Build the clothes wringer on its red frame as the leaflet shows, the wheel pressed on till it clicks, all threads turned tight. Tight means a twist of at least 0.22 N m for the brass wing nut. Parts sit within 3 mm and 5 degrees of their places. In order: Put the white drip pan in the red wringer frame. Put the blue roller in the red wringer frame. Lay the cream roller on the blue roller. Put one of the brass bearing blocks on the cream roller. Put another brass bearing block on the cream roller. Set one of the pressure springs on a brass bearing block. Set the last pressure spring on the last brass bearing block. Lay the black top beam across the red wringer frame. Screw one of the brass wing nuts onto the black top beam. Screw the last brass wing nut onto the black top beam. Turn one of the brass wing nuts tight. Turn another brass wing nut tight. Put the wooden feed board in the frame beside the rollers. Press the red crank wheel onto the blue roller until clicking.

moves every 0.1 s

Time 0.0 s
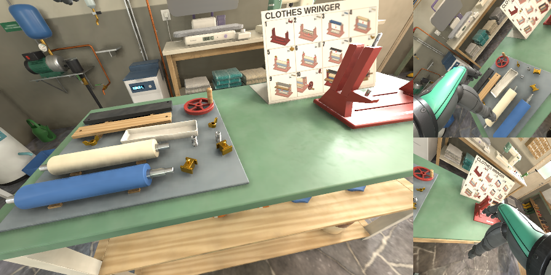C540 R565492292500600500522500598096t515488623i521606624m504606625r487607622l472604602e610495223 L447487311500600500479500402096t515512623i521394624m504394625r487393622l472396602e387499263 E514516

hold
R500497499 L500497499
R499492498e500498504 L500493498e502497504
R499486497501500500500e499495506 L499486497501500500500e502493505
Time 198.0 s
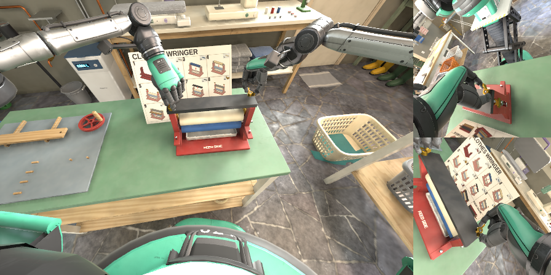C555 R536580359500600500438500578005t505532623i517560625m507544569r490541561l478540555e606524277 L467581342501600500439501580007t521469624i515436625m507456569r490459561l479460556e405528300 E506550

Rt510500501i498502500l501500501 Lt495496499i501506499m500500501
Rm500500502 Lt495493498i501509498m500500498r499500498l500499498
Rt510499501r500500501l500500502 L499500499500504500500t496492498i502511498m500500497l501499498
Rr500500501 L499500499500514500500t495494499i501508498m500500497l501499498
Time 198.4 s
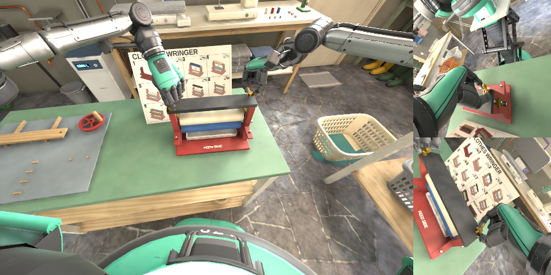C555 R536580359500600500438500578006t505531623i517561625m507544571r490541563l479540557e606524277 L467581343501600500442501582006t521467624i515436625m507456568r490459560l479460555e405528300 E506550

Rm500500501r500500501 L499500499500523501500t495497499i501506498m500500497r500499497l500499498
Rr500500501 L499500499500527501500t495498500i501504499e520496511
Re500497500 L499500499500525501500t494499500m499500500r500499499l500500499
Rm500500501 L498500499500516500500t493500500i500503500m499500502r500500501l501501501
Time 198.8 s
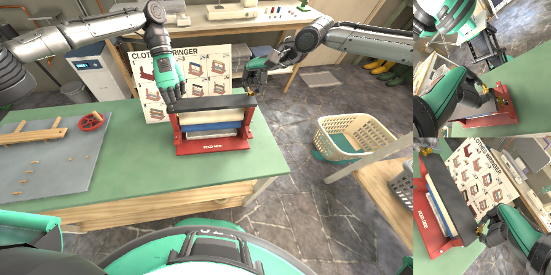C555 R536579359500600500438500578006t505532623i517561625m507544572r490541564l478540558e606523277 L468581342501600499472501596007t523468624i515435626m506456566r490458558l478459553e412527304 E506550

L498500499m500500503r500501503l501501502
Ri498502500 Lt492501500i501503499m500500503r500501503l501501503
Rr500500501l501500501 Lm500500503r500501503
Li501502499
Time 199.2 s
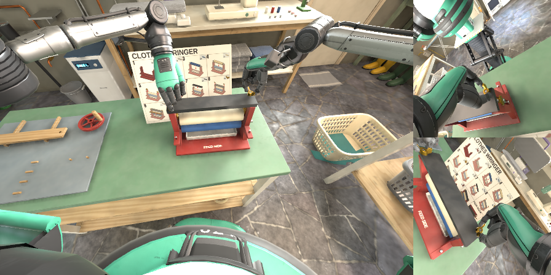C555 R536579359500600500438500578006t505532623i517561624m507544572r491541564l479540558e606523277 L468581342501600499473501596007t523468624i515435625m506457570r490459562l479460556e413527304 E506550

R502499501500491499500t510498501i499503501 L498500499500490501500t492502500m500500502r500500502l500500501
R502498501500476499500t510497501i499504501m499500501r500500501 L498499499500474501500t492504500i501500500m500500502r500500502l500500502
R501496501501469499500t509495502i498506501m499500502l500499501 L498497499499468500500t492505500i500498500m500500502r500500502l500501502
R500494501501472500500r500500501 L499494499499471500500t494505500i500497500m500500502r500500502l500501502
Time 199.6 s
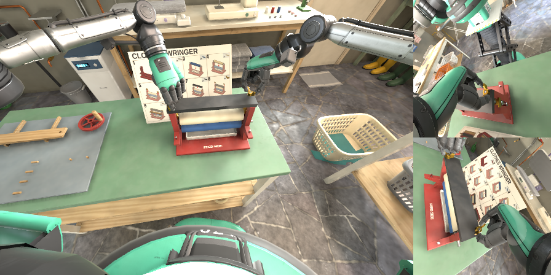C555 R537579360501600501417500556012t513528624i516565625m506544574r491540565l479539559e605526278 L467580342500600499445501583011t516472624i515434625m506457572r490459564l479461558e407527302 E506550

R499489500500480500500t504497500i498504500m500500501 L500489500500479500500t497504500m500500502r500500502e484494490
R500485499499487500500t503498500 L500484500500487500500t499502500m500500502l500500501
R499485499500493500500t501499500 L500486500500493499500
R500493500 L500493499t500499500
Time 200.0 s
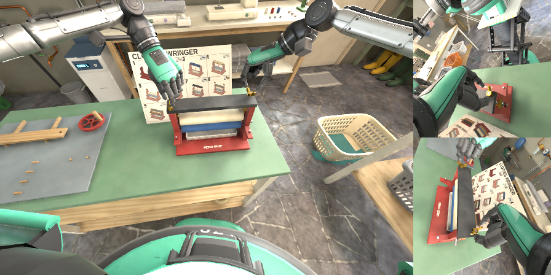C555 R537574360501600501409500542015t516525625i515567625m506544574r491540566l479539559e603527281 L467576342501600499431501573015t515474624i515432625m507457574r490459566l478461559e403526299 E506550

Rt499501500
hold
hold
hold
R499492499 L500492499
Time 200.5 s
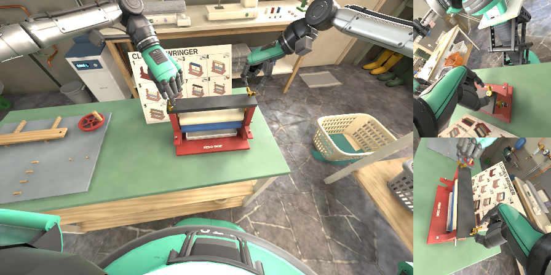C555 R537574360501600501409500542014t515526625i515568625m506544574r491540566l479539559e602527281 L467575342501600499431501572014t515473624i515432625m507457574r490459566l478461559e402526298 E506550

R499485499 L500485499
R499482499e500490499 L500483499
R499486499 L499487499500500499500
R499491500 L499492500
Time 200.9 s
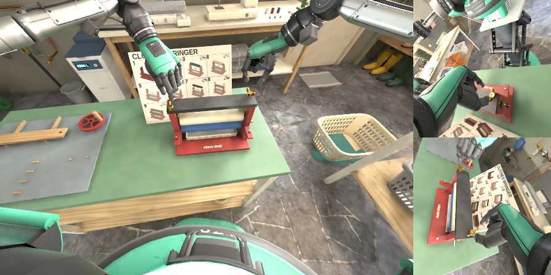C555 R536568360501600501409500542014t515526625i515568625m506544574r491540566l479539559e602524281 L467570342501600499431502572014t515473624i515432625m507457574r490459566l478461559e402524298 E506550

hold
hold
hold
hold
B500501501
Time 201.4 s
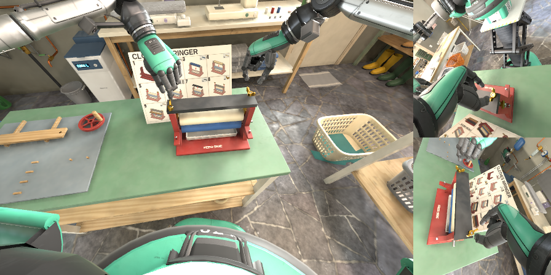C555 R536568360501600501409500542014t515526625i515568625m506544574r491540566l479539559e602524281 L467569342502600499431502572014t515473624i515432625m507457574r490459566l478461559e402524298 E506550

B500505503
B500512507
B500520511
B500528516
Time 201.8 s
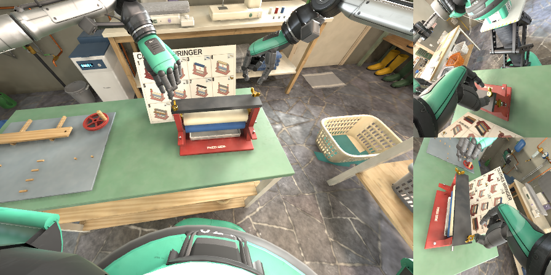C555 R536568360500600501409500542014t515526625i515568625m506544574r491540566l479539559e601524281 L467569342501600499431502572014t515473624i515432625m507457574r490459566l478461559e401524298 E506550

B500534519
B500540523
B499545526
B499551530
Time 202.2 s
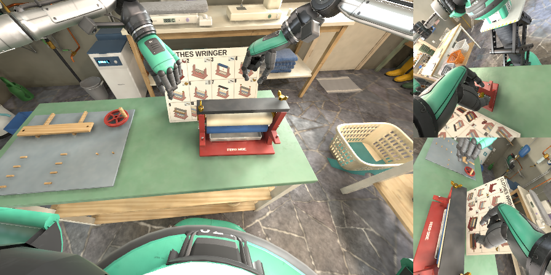C555 R536568360500600501409500542014t515526625i515568625m506544574r491540566l479539559e602524281 L467569342502600499431502572014t515473624i515432625m507457574r490459566l478461559e402524298 E506550

B499556532
B499560534
B499563536
B498565538
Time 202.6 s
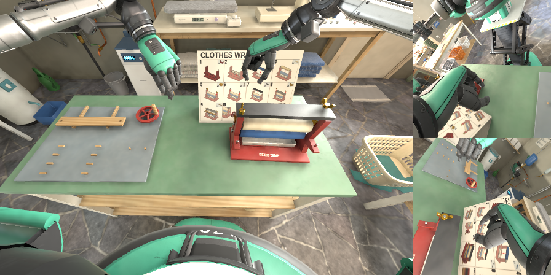C555 R536568360501600501409500542014t515526625i515568625m506544574r491540566l479539559e602524281 L467569342502600499431502572014t515473624i515432625m507457574r490459566l478461559e402524298 E506550

B498567539
B498569539
B499569539
B498569539
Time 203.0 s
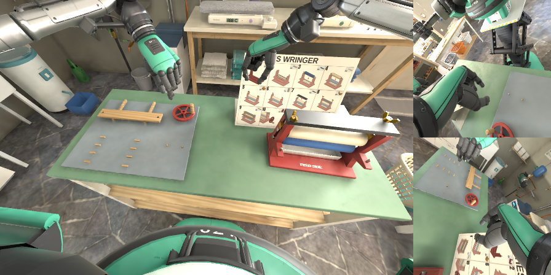C555 R536568360501600501409500542014t515526625i515568625m506544574r491540566l479539559e602524281 L467569342502600499431502572014t515473624i515432625m507457574r490459566l478461559e402524298 E506550

B498567539
B499565538
B499562536
B499559534
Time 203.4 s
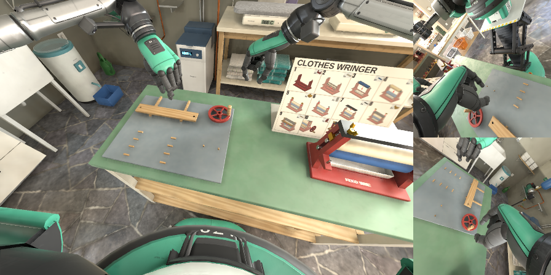C555 R536568360501600501409501542014t515526625i515568625m506544574r491540566l479539559e602524281 L467569342502600499431502572014t515473624i515432625m507457574r490459566l478461559e402524298 E506550

B499554531
R501499499 B499549528
L502499499 B499544525
B500539522
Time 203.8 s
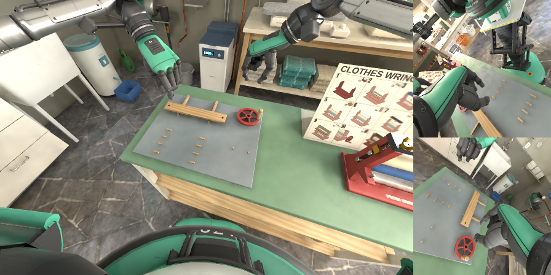C555 R536568360501600501409501542014t515526625i515568625m506544574r491540566l479539559e603524281 L467569342502600499431502572014t515473624i515432625m507457574r490459566l478461559e403524298 E506550

B500532519
B500526515
B500518511
B500511506
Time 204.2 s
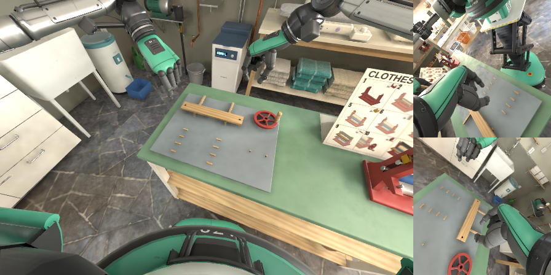C555 R536568360501600501409501542014t515526625i515568625m506544574r491540566l479539559e603524281 L467569342502600499431502572014t515473624i515432625m507457574r490459566l478461559e403524298 E506550

hold
hold
hold
hold
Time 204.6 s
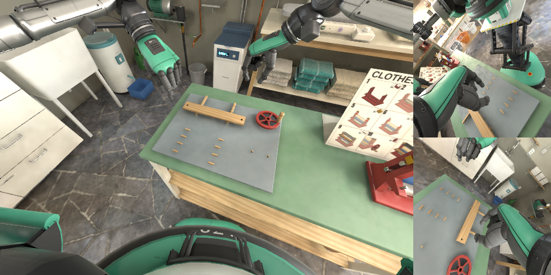C555 R536568360501600501409500542014t515526625i515568625m506544574r491540566l479539559e602524281 L467569342502600499431502572014t515473624i515432625m507457574r490459566l478461559e402524298 E506550

hold
hold
hold
hold
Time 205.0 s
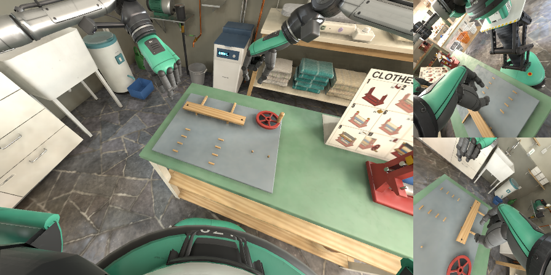C555 R536568360501600501409500542014t515526625i515568625m506544574r491540566l479539559e602524281 L467569342502600499431502572014t515473624i515432625m507457574r490459566l478461559e402524298 E506550

E496499
E477492
E445481
E410468
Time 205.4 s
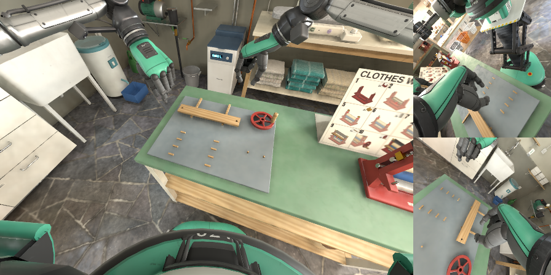C554 R527568362501600501406500535014t515526625i515568625m506544574r491540566l479539559e599524287 L460570340502600499426502568014t515473624i515432625m507457574r490459566l478461559e398524291 E502549

E384459
E374455
E383458
E410468
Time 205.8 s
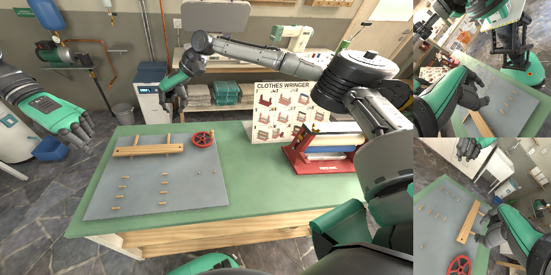C544 R465571358500600501401500489014t515526625i515568625m506544574r491540566l479539559e562527324 L415573308502600500404502527014t515473624i515432625m507457574r490459566l478461559e382528236 E475539

hold
hold
hold
hold
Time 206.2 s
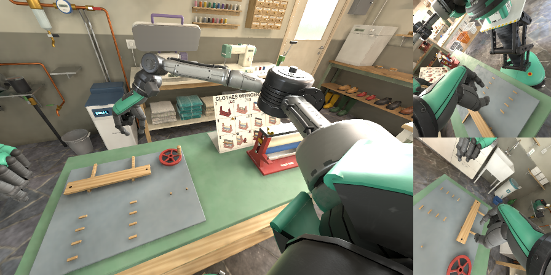C539 R442573349500600501404500471014t515526625i515568625m506544574r491540566l479539559e544529334 L402574290502600500400502509014t515473624i515432625m507457574r490459566l478461559e383529214 E464535

hold
hold
hold
R494508499500505500500t500495500i500505500 L500500497500493500500
R487518498500511501500t500490500i500510500 L500501494500485500500
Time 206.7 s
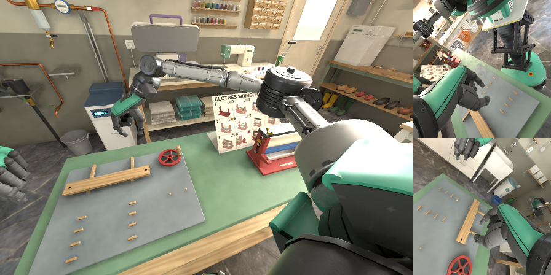C539 R441575349500600501403500475018t515524625i515570625m506544574r491540566l479539559e543529333 L402574289502600500400502502014t515473624i515432625m507457574r490459566l478461559e382529213 E464535

R479529496500520501500t500485500i500515500 L500502491500477500500
R474535496500527502500t500485500i500514500 L500502490500472500500
R473538496500533503500 L500502490500468501500
R474537496500535503500e481494498 L500502491500467501500e499498461
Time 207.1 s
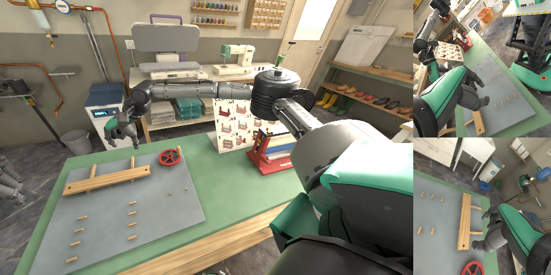C539 R431589348498600500401498513041t515508625i515585625m506544574r491540566l479539559e539531334 L402576286500600500407500464014t515473624i515432625m507457574r490459566l478461559e381530200 E464535

R475534496501536503500e474495497 L500502492500467500500e501497463
R476533496501537503500e468501495 L500501492500467500500
R475534496502537503500 L500502492500467500500
R474533497503537503500 L501501492500467500500
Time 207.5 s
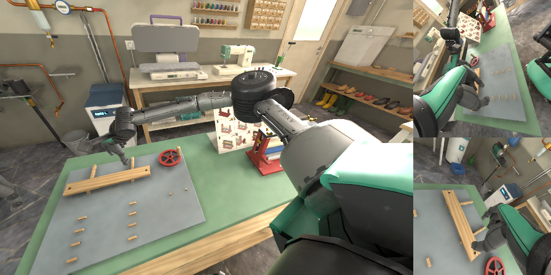C539 R420603346496600502419495559043t515507625i515586625m506544574r491540566l479539559e527532332 L401577283500600500433500426014t515473624i515432625m507457574r490459566l478461559e381529185 E464535

R474536497503536503500 L501502492499467500500
R473536496503535502500 L500501492500468500500
R474534497503531502500e449525473 L500502492500470500500
R476530496503525501500e453523470 L500502491500473500500
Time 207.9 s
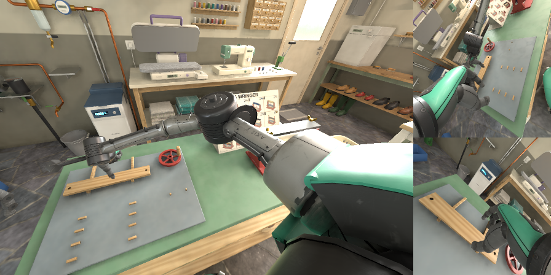C539 R410617345495600507453492588043t515507625i515586625m506544574r491540566l479539559e508542324 L402577280499600500470500405014t515473624i515432625m507457574r490459566l478461559e384530175 E464535

R482523498502518501500e465519474 L501501492500479500500
R488517498501512500500 L501501494500485500500
R494509500 L501500497499492500500
hold
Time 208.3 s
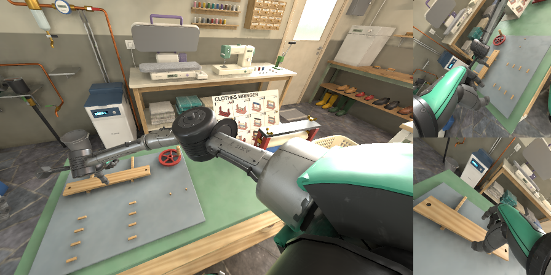C539 R406623344497600508465491593043t515507625i515586625m506544574r491540566l479539559e497548316 L402577277500600499488499401014t515473624i515432625m507457574r490459566l478461559e385531171 E464535

hold
hold
L500500500
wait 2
R499500500 L500500500
hold
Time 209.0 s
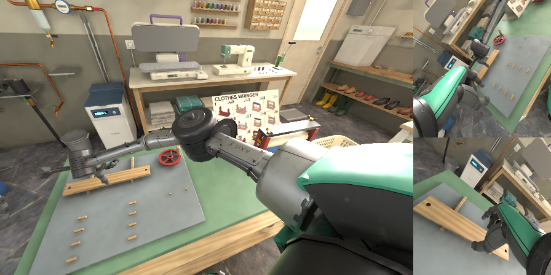C539 R406623344497600509466491593043t515507625i515586625m506544574r491540566l479539559e497548315 L402577277499600499487499401014t515473624i515432625m507457574r490459566l478461559e385531171 E464535

hold
L500500499
hold
L500500500
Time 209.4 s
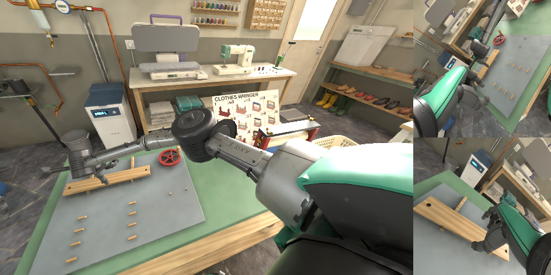C539 R406623344497600509466491593043t515507625i515586625m506544574r491540566l479539559e497548315 L402578277500600499487499401014t515473624i515432625m507457574r490459566l478461559e385531171 E464535

R500504500
R500513500500501501500
R500519500
R500520500
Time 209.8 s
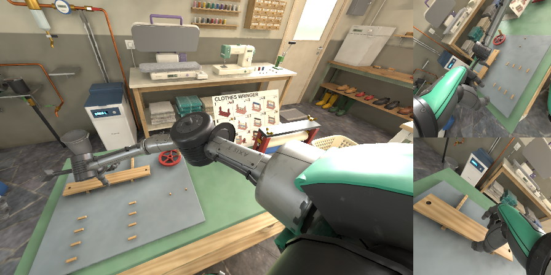C539 R405627344496600509466491594043t515507625i515586625m506544574r491540566l479539559e496551314 L402578277499600499487499401014t515473624i515432625m507457574r490459566l478461559e385531171 E464535

R500515500t500505500i500495500
R501509500
Rt500505500i500495500
Rt500504500i500495500
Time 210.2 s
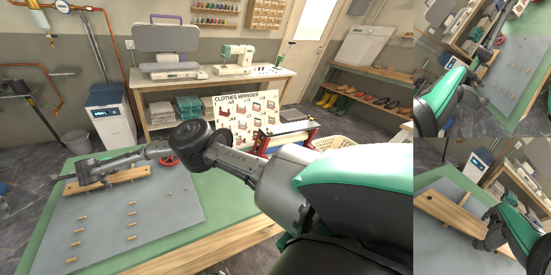C539 R406632345496600509466490594036t515512625i515581625m506544574r491540566l479539559e495553312 L402578277499600499487499401014t515473624i515432625m507457574r490459566l478461559e385531171 E464535

Ri500495500
R500500500t500503500i500495500
hold
Rt501513498i501487498m500500498r499500498l500501498
Rt502523496i502478496m500500497r499500497l501500497
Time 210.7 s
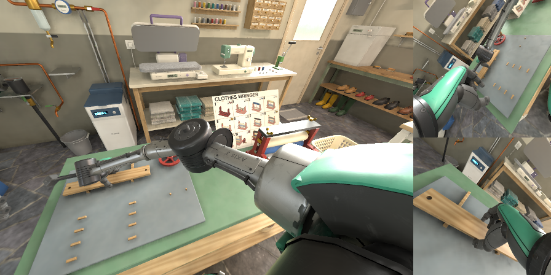C539 R406632345496600509466490594031t515514624i515577625m506544573r490540565l479539558e495553312 L402578277499600499487499401014t515473624i515432625m507457574r490459566l478461559e385531171 E464535

Rt502526495i503475494m500500497l501500497
Rt502527494i503473493m500500497r500500497l501500497
R500497500m500500497r500500497
R501487500m500500497l500500498
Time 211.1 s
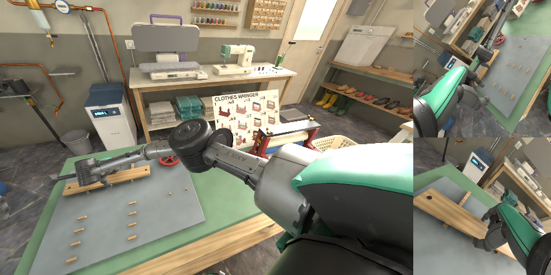C539 R406631344496600509466491594030t515515624i515576625m506544569r490540561l479539555e495553312 L402578277500600499487499401014t515473624i515432625m507457574r490459566l478461559e385531171 E464535

R505474501m500500497r500501497l500500498
R518463503
R533458506m500500497r500501497l500501498
R546459512501500500500
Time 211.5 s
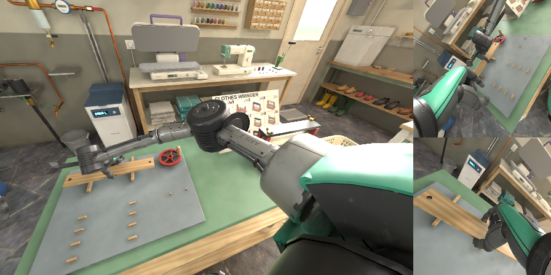C539 R414617346495599509466490594030t515515624i515576625m506544566r490541558l479540553e504546321 L402578277500600499487499401014t515473624i515432625m507457574r490459566l478461559e385531171 E464535

R553462516m500500497r500501498l500501498e553472531
R556467520e556474526
R556469523500501500500e558477520
R557472525m500501499r500501499l500501499e559482514
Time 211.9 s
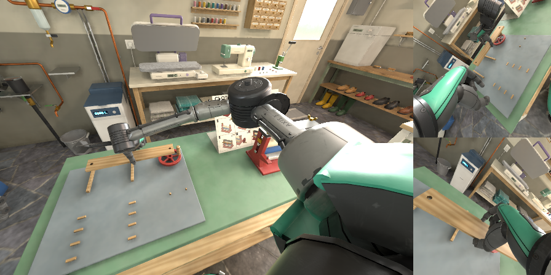C539 R436603354494599511467488594030t515515624i515576625m506544564r490542557l478541551e526535332 L402577277500600499487499401014t515473624i515432625m507457574r490459566l478461559e385531171 E464535

R556472527e559483508
R557473528e559486503
R557475528500501499500e560488498
R559477526501501500500e561492493
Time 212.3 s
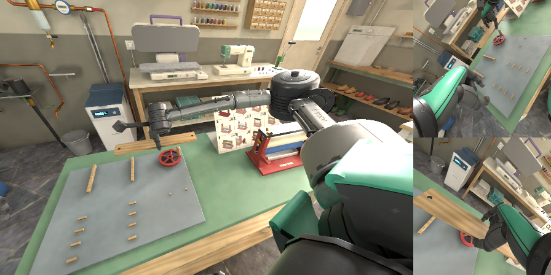C539 R458594365495599511468488594030t515515624i515576625m506545563r490543556l478541551e550531334 L401578278500600499487499401014t515473624i515432625m507457574r490459566l478461559e385531171 E464535

R559477524
R561479520
R562479516
R563480512501501500500
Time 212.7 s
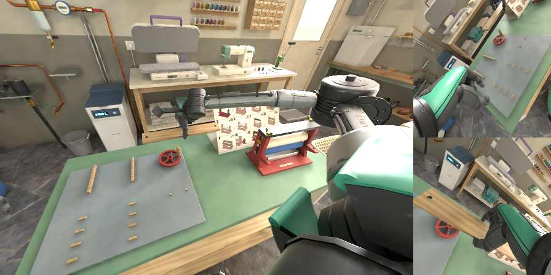C539 R483586373494599513468486594030t515515624i515576625m506545563r490543556l478541551e574530327 L401578278500600499487499401014t515473624i515432625m507457574r490459566l478461559e385531171 E464535

R564482508
R564482503
R565483500
R565485497501500499500e546517451
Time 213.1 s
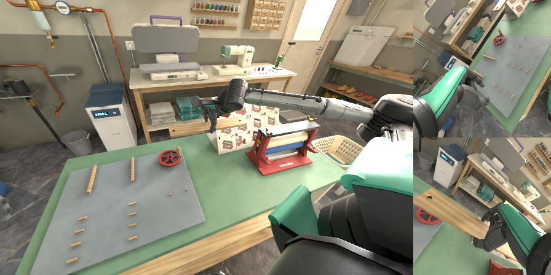C539 R509579374494599514469485594030t515515624i515576625m506545563r490543556l478541551e596533312 L401578278500600499487499401014t515473624i515432625m507457574r490459566l478461559e385531171 E464535

R566487495501501500500e540520447
R565489492e534524445
R565488491
R566491490
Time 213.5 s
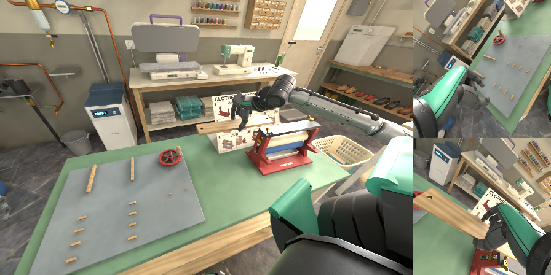C539 R536574370494599515470484594030t515515624i515576625m506545563r490543556l478541551e610541290 L401578277500600499487499401014t515473624i515432625m507457574r490459566l478461559e385531171 E464535

R567493490500500499500
R566495489e510516447
R566496489500501500500e506515449
R566498490e502515454
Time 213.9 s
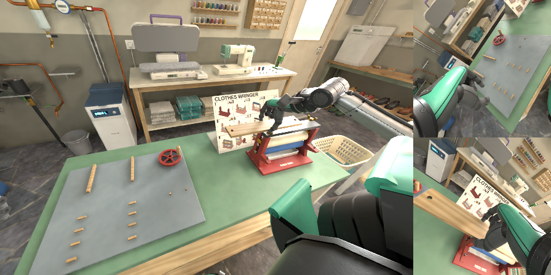C539 R562572365495599516470483594030t515515624i515576625m506545563r490543556l478541551e615548267 L402577277500600499487499401014t515473624i515432625m507457574r490459566l478461559e385531171 E464535

R567500491500501500500e499513460
R566504492501500500500e497510466
R566509494e496510474
R563515497e496509483
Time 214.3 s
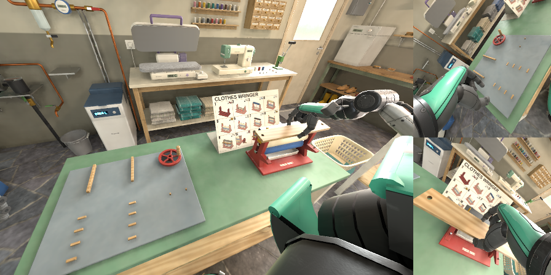C539 R589574362494598517471482594030t515515624i515576625m506545563r490543556l478541551e614552253 L402577277500600499487499401014t515473624i515432625m507457574r490459566l478461559e385531171 E464535

R559522501e497508491
R550532505e497510497
R541539508500501499500e497511503
R526545510e497511506
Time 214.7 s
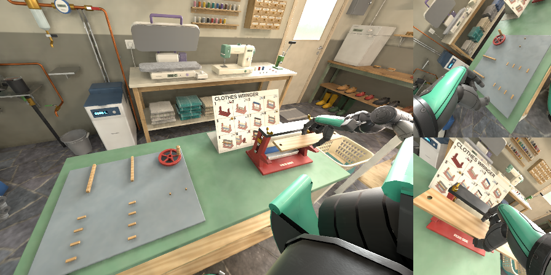C539 R608587364495598516471483594030t515515624i515576625m506545563r490543556l478541551e613556252 L402577277499600499487499401014t515473624i515432625m507457574r490459566l478461559e385531171 E464535

R514547512e496513508
R502544516501500500500e497511513
R496537519e498508516
R494528518e499505516
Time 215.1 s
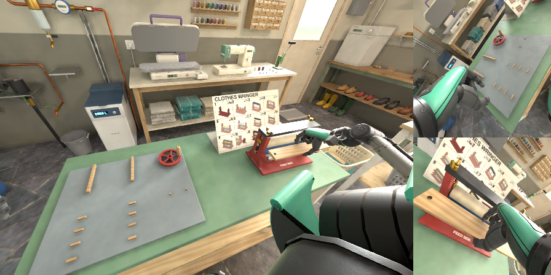C539 R610605370494598517471482594030t515515624i515576625m506545563r490543556l478541551e612561257 L401578277499600499487499401014t515473624i515432625m507457574r490459566l478461559e385531171 E464535

R495520514e498506513
R496510508e499503507
hold
hold
